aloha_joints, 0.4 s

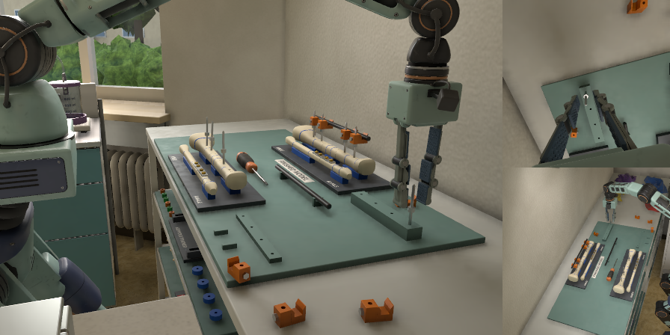R joints 12 60 -25 57 23 68 57, 628 -262 93, 0 0 -100, -100 3 0, 34. Torso joints 348. Base. Camera 131 -843 357, 32 90 -29, 94 -34 0
[0.211, 1.039, -0.437, 1.001, 0.404, 1.181, 0.996, 0.24, 0.348, 0.000, 0.000, 0.000]

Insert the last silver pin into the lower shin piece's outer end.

[0.212, 1.056, -0.431, 1.012, 0.410, 1.150, 0.992, 0.24, 0.348, 0.000, 0.000, 0.000]
